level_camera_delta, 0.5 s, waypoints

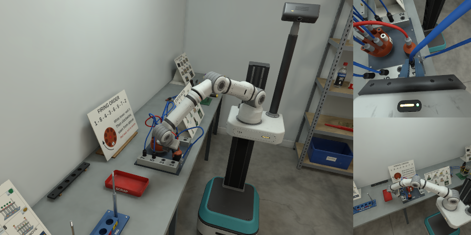R 29 775 1141, 28 77 57, 90 0 -44, 13. Base. Camera 1716, 3 45 89, 100 -6 0

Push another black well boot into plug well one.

R503523497504498499487 B500500500
